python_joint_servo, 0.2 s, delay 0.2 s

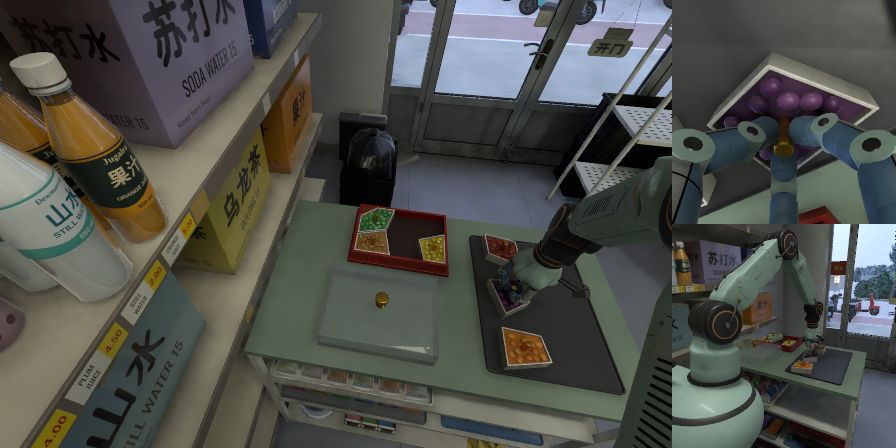R joints 14 39 99 9 32 -138, 511 -121 50, 8 3 -100, -44 90 -1, 8, tips 0 -12 146, 11 6 146, -10 6 146. Torso joints 294. Base. Camera 48 225 724, 65 12 -75, 19 -98 0
arm.servo_j([0.248, 0.680, 1.722, 0.151, 0.564, -2.402])
arm.gripper.move(0.008)
arm.move_thumb(0.000, -0.012, 0.146)
arm.move_index(0.011, 0.006, 0.146)
arm.move_middle(-0.010, 0.006, 0.146)
torso.move(0.294)
base.move(0.000, 0.000, 0.000)

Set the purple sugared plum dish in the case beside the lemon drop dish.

arm.servo_j([0.235, 0.610, 1.703, 0.129, 0.651, -2.358])
arm.gripper.move(0.000)
arm.move_thumb(0.000, -0.005, 0.143)
arm.move_index(0.001, 0.001, 0.141)
arm.move_middle(0.000, 0.001, 0.141)
